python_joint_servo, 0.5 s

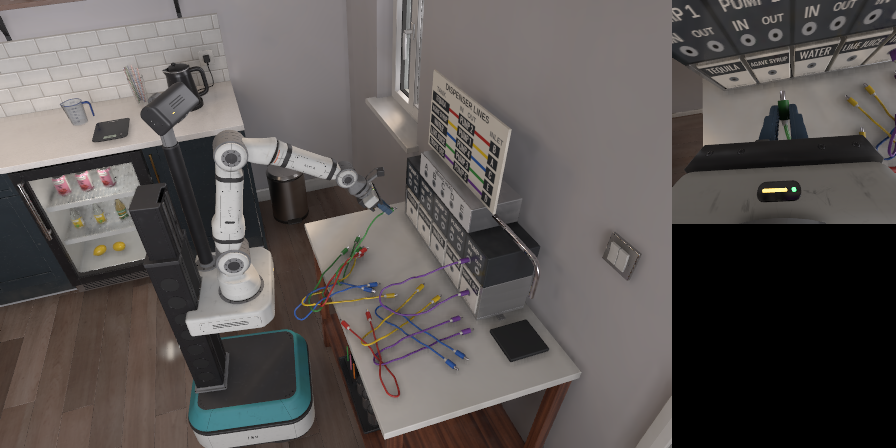R joints -6 4 116 -3 20 5, 609 58 989, 64 5 -76, 8 -100 -1, 14. Torso joints 347. Base. Camera 334 -1244 1997, 6 78 -63, 99 -12 -6
arm.servo_j([-0.111, 0.078, 2.016, -0.050, 0.348, 0.079])
arm.gripper.move(0.014)
torso.move(0.347)
base.move(0.000, 0.000, 0.000)

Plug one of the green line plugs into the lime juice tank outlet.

arm.servo_j([-0.148, -0.024, 1.863, -0.065, 0.515, 0.100])
arm.gripper.move(0.000)
